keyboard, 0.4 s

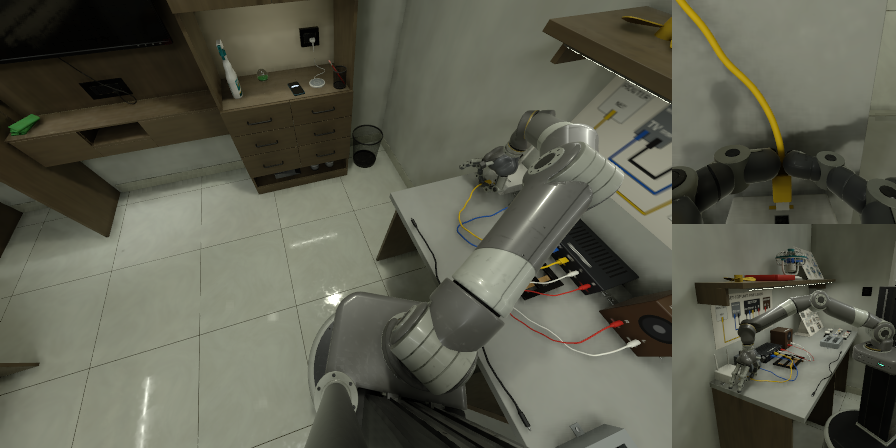R 601 707 617, -1 100 4, -24 -5 97, 2, tips 0 -15 158, 30 104 171, 0 10 160, -30 105 171. Base. Camera 741, 0 86 51, 100 0 0

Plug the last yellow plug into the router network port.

> f2 x1 index 0 1 0 ring 0 1 0
